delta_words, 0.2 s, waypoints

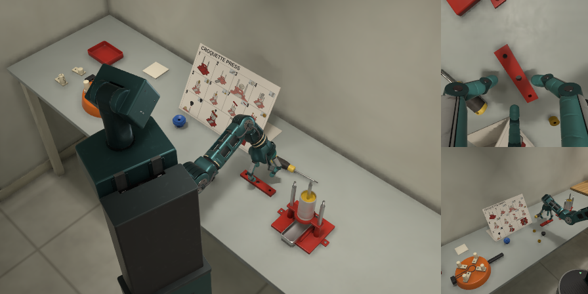R 131 1471 1239, 0 100 0, -97 0 23, 64, tips 0 -40 152, 35 20 153, -35 20 152. Base. Camera 1537, -1 73 68, 100 1 0

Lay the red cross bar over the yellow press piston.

R left 2 down 5 away 2 ccw 1t500500500i500500500m500500500 B500500500
